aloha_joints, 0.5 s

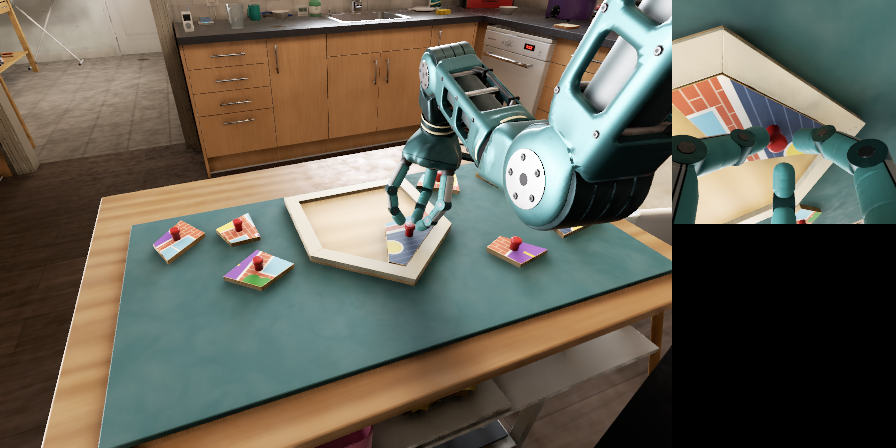R joints 15 10 93 -8 -86 -143, 425 -68 59, -18 33 -93, -59 72 37, 24, tips 0 -22 151, 15 9 152, -19 11 152. Torso joints 830. Base. Camera -10 289 436, 74 -35 -58, -44 -90 -1
[0.268, 0.175, 1.623, -0.137, -1.504, -2.494, 0.16, 0.000, -0.022, 0.151, 0.015, 0.009, 0.152, -0.019, 0.011, 0.152, 0.830, 0.000, 0.000, 0.000]

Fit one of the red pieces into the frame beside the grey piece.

[0.302, 0.123, 1.691, -0.326, -1.107, -2.437, 0.20, 0.000, -0.023, 0.152, 0.020, 0.011, 0.152, -0.020, 0.011, 0.152, 0.830, 0.000, 0.000, 0.000]
